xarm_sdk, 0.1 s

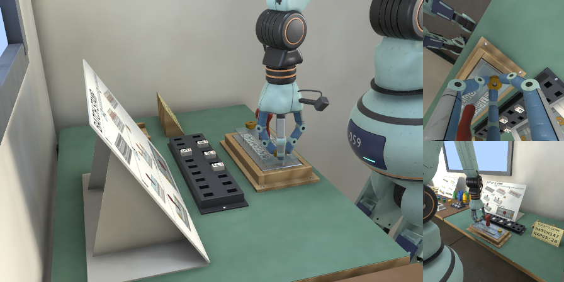R 320 71 887, 0 0 -100, 100 8 0, 20, tips 0 -17 146, 17 10 147, -16 9 147. Base. Camera 741 941 1307, -27 -88 -38, -95 32 -5
arm.set_servo_cartesian([320.2, 71.0, 886.8, 179.9, 0.2, 94.6])
arm.set_gripper_position(122)
arm.move_thumb(0.0, -16.6, 146.1)
arm.move_index(17.4, 9.7, 146.7)
arm.move_middle(-15.9, 8.5, 146.6)
base.move(0.0, 0.0, 0.0)

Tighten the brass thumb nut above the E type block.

arm.set_servo_cartesian([320.6, 72.5, 886.8, 179.8, -0.4, 67.6])
arm.set_gripper_position(34)
arm.move_thumb(0.0, -5.2, 140.6)
arm.move_index(-1.3, 0.5, 136.9)
arm.move_middle(2.1, 1.5, 136.6)
base.move(-0.2, 0.1, 0.0)
